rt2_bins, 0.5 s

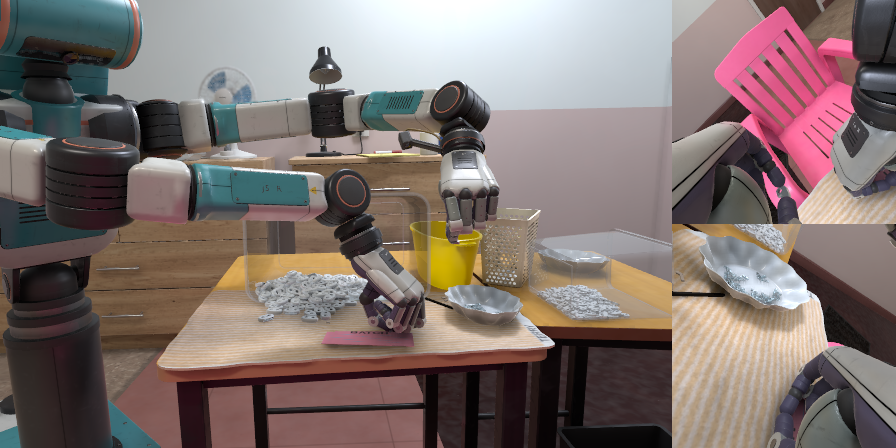R 608 286 -3, -16 -5 -99, 92 34 -17, 0, tips 18 41 103, 21 53 102, 7 33 73, -8 29 66, -17 31 59. L 678 345 137, 0 0 -100, -57 82 0, 0, tips 18 -34 104, 18 -61 105, 7 -34 82, -8 -30 74, -18 -31 66. Camera 1015 -254 285, -68 71 -17, 73 69 -2

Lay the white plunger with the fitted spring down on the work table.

0 128 128 133 128 128 128 255 128 128 128 128 128 128 128 128 128 128 128 128 128 128 128 128 128 128 128 128 128 255 128 128 128 128 128 128 128 128 128 128 128 128 128 128 128
